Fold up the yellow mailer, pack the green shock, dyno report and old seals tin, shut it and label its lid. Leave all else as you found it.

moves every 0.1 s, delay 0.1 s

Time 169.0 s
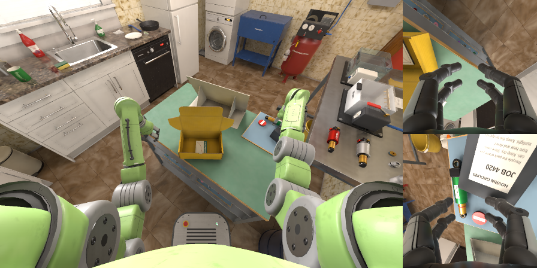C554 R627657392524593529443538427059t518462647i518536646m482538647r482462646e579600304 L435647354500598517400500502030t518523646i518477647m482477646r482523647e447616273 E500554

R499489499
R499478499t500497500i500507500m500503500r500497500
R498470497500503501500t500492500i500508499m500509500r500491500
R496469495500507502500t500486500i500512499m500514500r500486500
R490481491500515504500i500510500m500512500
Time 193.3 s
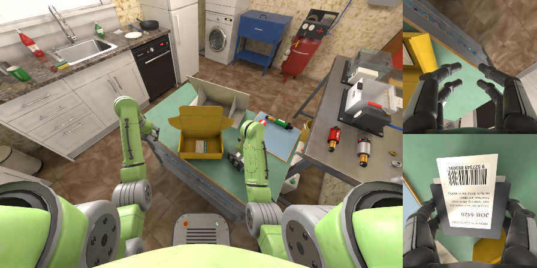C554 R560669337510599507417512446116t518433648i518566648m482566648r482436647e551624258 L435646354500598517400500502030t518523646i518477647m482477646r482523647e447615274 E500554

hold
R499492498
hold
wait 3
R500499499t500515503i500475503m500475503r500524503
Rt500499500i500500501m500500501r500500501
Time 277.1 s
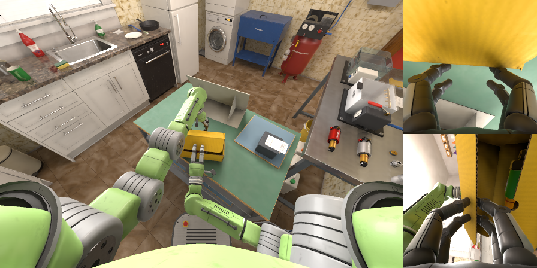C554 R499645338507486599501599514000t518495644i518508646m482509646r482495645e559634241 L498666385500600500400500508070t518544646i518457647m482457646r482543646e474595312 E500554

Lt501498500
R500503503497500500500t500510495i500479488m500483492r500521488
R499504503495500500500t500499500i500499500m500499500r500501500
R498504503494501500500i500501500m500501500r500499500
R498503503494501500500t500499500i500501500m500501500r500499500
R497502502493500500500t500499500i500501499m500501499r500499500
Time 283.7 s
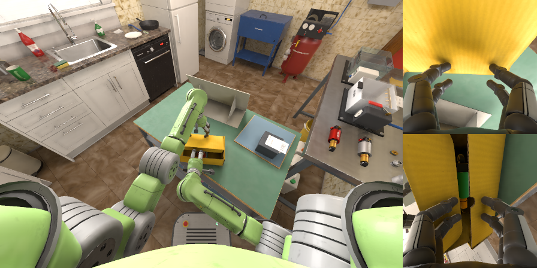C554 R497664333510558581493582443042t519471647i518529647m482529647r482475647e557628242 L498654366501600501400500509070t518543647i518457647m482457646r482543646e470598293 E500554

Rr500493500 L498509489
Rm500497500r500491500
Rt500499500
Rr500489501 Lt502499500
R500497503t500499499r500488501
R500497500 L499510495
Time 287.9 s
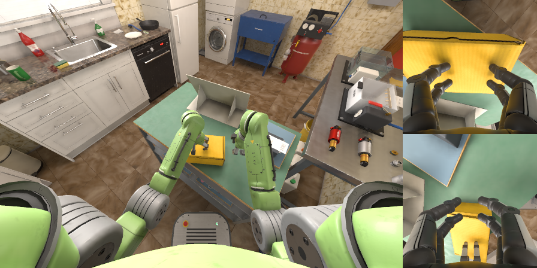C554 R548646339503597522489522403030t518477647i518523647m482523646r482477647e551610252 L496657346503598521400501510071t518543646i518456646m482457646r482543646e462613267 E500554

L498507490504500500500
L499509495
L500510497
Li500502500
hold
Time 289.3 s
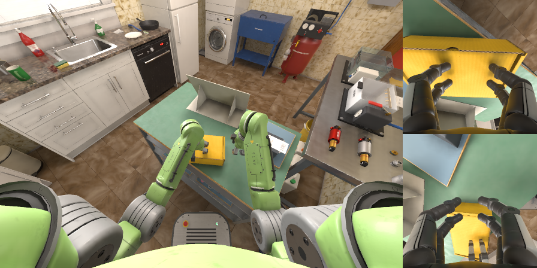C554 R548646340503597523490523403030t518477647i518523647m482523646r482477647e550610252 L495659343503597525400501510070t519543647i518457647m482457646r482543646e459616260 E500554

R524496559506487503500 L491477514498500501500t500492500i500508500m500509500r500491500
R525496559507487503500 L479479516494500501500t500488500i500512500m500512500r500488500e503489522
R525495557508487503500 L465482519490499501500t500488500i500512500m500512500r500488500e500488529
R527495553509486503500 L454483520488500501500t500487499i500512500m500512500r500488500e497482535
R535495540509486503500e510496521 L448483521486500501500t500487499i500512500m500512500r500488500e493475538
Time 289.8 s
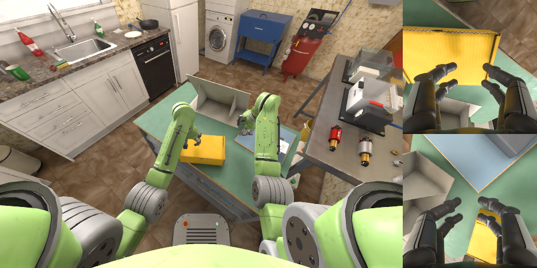C554 R561644369492594532511533406030t518477647i518523647m482523646r482477647e555608274 L485649351502599515400500509044t519529647i518470647m482469646r482530647e460611269 E500554

R545496524508487503500 L450485519487500501500t500487500i500512500m500512500r500488500
R556497510508487503500 L468490511492500501500t500495500i500511500m500511500r500489500
R562497501508487503500 Lt500496500i500506500m500505500r500495500
R561497496507488502500 L499499498t500499500i500502500
R557497495507489502500 Lt500493498i500509497m500507497r500492497
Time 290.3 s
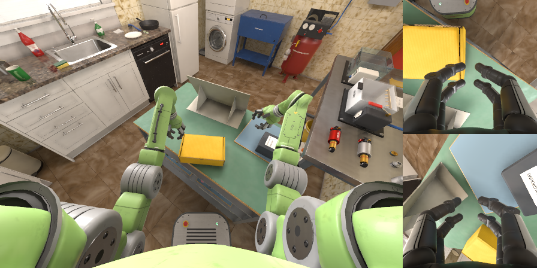C554 R588644378478589540531545416030t518477647i518523647m482523646r482477647e568606284 L469646357501600500400501510016t519516647i518484647m482484646r482516647e457603282 E500554

R552498490506489502500 L500499499t500499500i500502500m500502500r500498500
R549498482506488502500 Lt500496499i500507498m500506498r500494498
R544498467507487502500 Lt500502501i500497501m500499501r500502501
R536498453507487502500e524516480
R530498444506487503500e519510476
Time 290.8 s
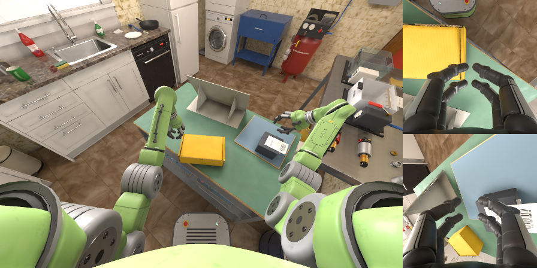C554 R613643368465583544546556431030t518477647i518523647m482523646r482477647e586615286 L468646357500600500400500510008t519513646i518489646m482488645r482512646e457603282 E500554

R527497442506487503500
R528497443506486503500
R528499444506486503500
R520499458504490502500
R508499480501495501500
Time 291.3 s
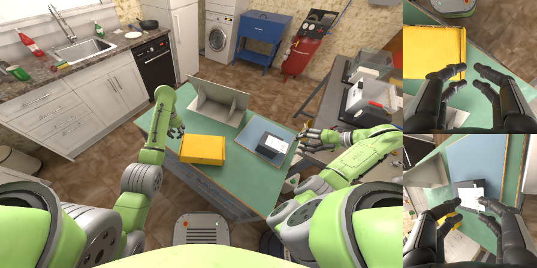C554 R628640339451575544557566450030t518477647i518523647m482523646r482477647e595615274 L468645357500600500400500510012t519514647i518486646m482487646r482514646e457602283 E500554

R500500495e501490500 Le500501501
hold
hold
hold
hold
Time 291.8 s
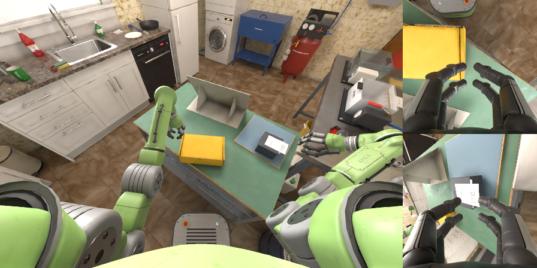C554 R629641337449575542558566452030t518477647i518523647m482523646r482477647e596611271 L468646357500600500400500510012t519514647i518486646m482487646r482514646e457603283 E500554

R493517502e495509500
R487534506e488516500
R482538510e487521501 Le500500501
R482531513
R484525512
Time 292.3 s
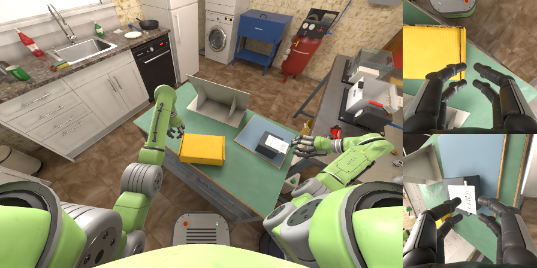C554 R625651340449575542558566452030t518477647i518523647m482523646r482477647e592615272 L468644357500600500400500510012t519514647i518486646m482487646r482514646e457602283 E500554

R488517509
R492510504
hold
hold
hold
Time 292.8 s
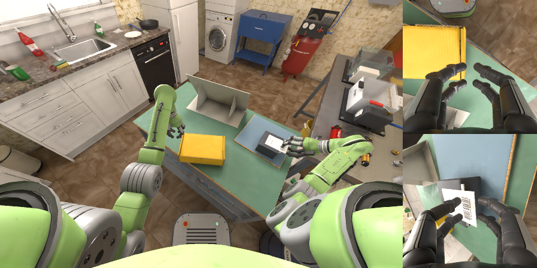C554 R620660344449575542558566452030t518477647i518523647m482523646r482477647e589625273 L468644357500600500400500510012t519514647i518486646m482487646r482514646e457602283 E500554

hold
hold
L499500500
L499501500
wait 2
Rt500501500i500498500m500499500r500501500
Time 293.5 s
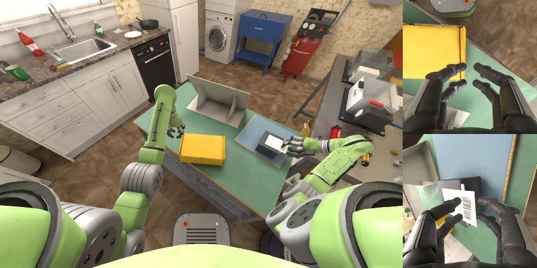C554 R620659344449575542558566452030t518477647i518523647m482523646r482477647e590625273 L468644357500600500400500510012t519514647i518486646m482487646r482514646e457602283 E500554

Rt500505500i500494500m500495500r500505500
hold
Rt500505500i500494500m500495500r500505500
Rt500505500i500494500m500495500r500505500
Rt500505500i500494500m500495500r500505500
Rt500505500i500494500m500495500r500505500
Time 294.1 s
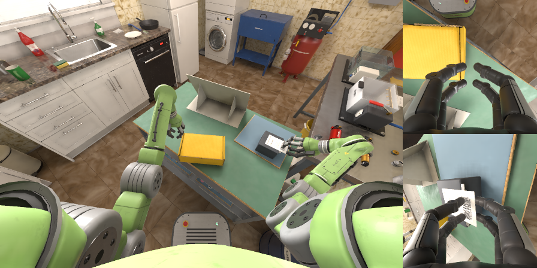C554 R620659344449575542558566452014t518485647i518515647m482516646r482484647e590625273 L468644357500600500400500510012t519514647i518486646m482487646r482514646e457602283 E500554

Rt500505500i500494500m500495500r500505500
Rt500505500i500494500m500495500r500505500
Rt500505500i500494500m500495500r500505500
Rt500500499i500498499m500495500r500505500
Rt500503499i500495498m500497499r500503499
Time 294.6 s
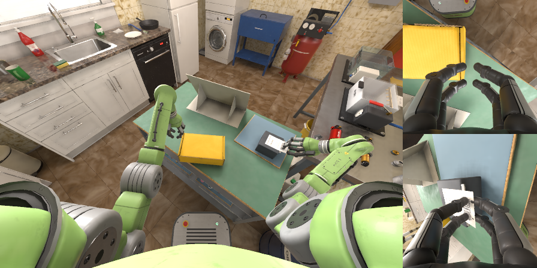C554 R620659344449575542558566452002t518490647i518509648m482510647r482490647e590625273 L468644357500600500400500510012t519514647i518486646m482487646r482514646e457602283 E500554

Rt500508496i500488494m500491495r500510495
Rt500513495i500482491m500484492r500518491
Rt500514493i500480489m500482491r500521489
Ri500481490m500484492r500521489
Ri500483491
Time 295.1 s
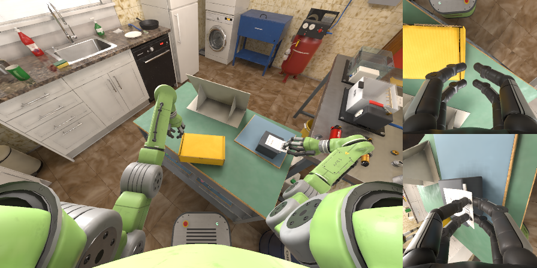C554 R620659344449575543557566452000t518492646i518505646m482506645r482491646e590625273 L468644358500600500400500510012t519514647i518486646m482487646r482514646e457602284 E500554

hold
hold
R500492498
R501479498
R503465497r500517492
R502456495
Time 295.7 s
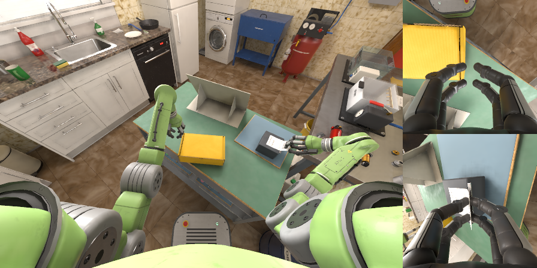C554 R620653343449575542558566452000t518493646i518504645m482506645r482495645e590623273 L468644357500600500400500510012t519514647i518486646m482487646r482514646e457602283 E500554

R489461495500503500500
R473471496501507501500e481501491 Le500501501
R458483496501510501500e469516485
R450490496501512501500 L498500499500500500500
R447494496501512501500
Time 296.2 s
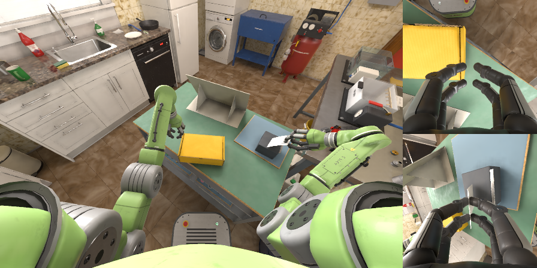C554 R609638342455575549552566446000t518493646i518504645m482506645r482495645e584622270 L468644357500600500400500510012t519514647i518486646m482487646r482514646e457602284 E500554

R448493497501512501500
R449495497502512502500 L500499499
R449495496502512502500
R448494496501513501500
R447494496501513501500
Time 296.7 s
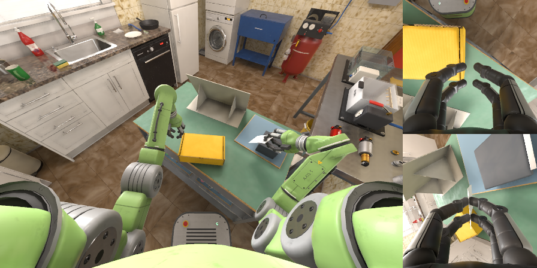C554 R585635341466573559539568438000t518493646i518504645m482506645r482495645e565638261 L468644357500600500400500510012t519514647i518486646m482487646r482514646e457602284 E500554

R446496496502513501500
R445499496502513502500
R446502496502513502500
R447503496501513501500e490499465
R447503496501513501500
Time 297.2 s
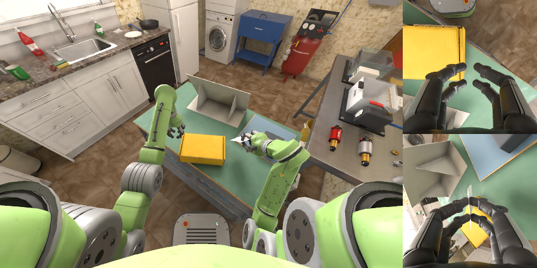C554 R554635340483571568520570432000t518493646i518504645m482506645r482495645e551643245 L468644357500600500400500510012t519514647i518486646m482487646r482514646e458602284 E500554

R447503496502513501500
R447504497502513501500
R446503497502513502500
R445503497502513502500
R446503497502513501500t500513494i500485493r500515492
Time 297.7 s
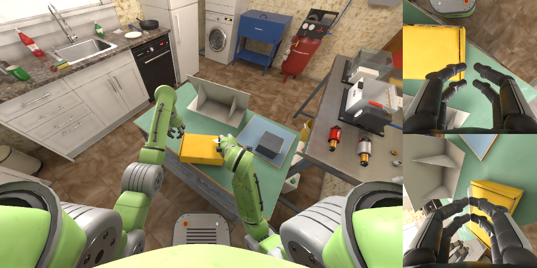C554 R527637339499569573502573431000t518493646i518504645m482506645r482495645e553643240 L468645358500600500400500510012t519514647i518486646m482487646r482514646e458603284 E500554

R446503497502513501500
R447503496501513501500
R464502497501509501500
R485500498
hold
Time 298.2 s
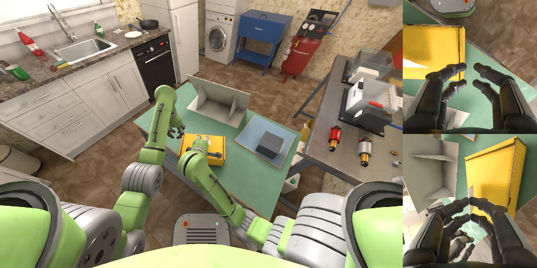C554 R504639338514567573487575435000t518493646i518505646m482506645r482495645e543642252 L469645357500600500400500510012t519514647i518486646m482487646r482514646e458603284 E500554

hold
hold
Re503492498
hold
Re503492498 L500499499
